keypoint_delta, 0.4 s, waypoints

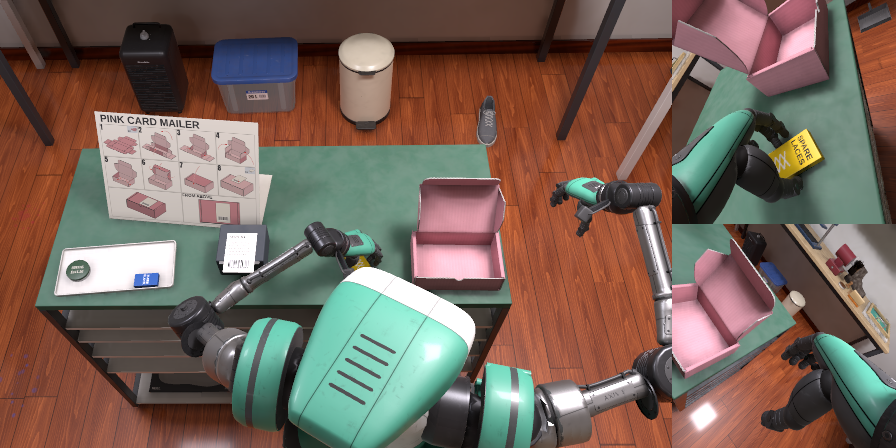R 495 1155 777, -1 100 -1, -40 1 92, 75, tips 15 1 124, 21 92 126, 4 92 126, -13 93 122, -28 94 108. L 35 1382 782, -1 100 0, -87 0 -49, 52, tips 15 -14 125, 24 -86 125, 6 -76 125, -10 -40 66, -21 -39 60. Base. Camera 2237, -2 83 55, 100 2 0

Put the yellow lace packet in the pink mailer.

R500500500498500505502500496t500500500i500500500m500500500r500500500l500500500 L500502500516500510481501491t500498500i500506500m500505500r500500500l500500500 B500500500
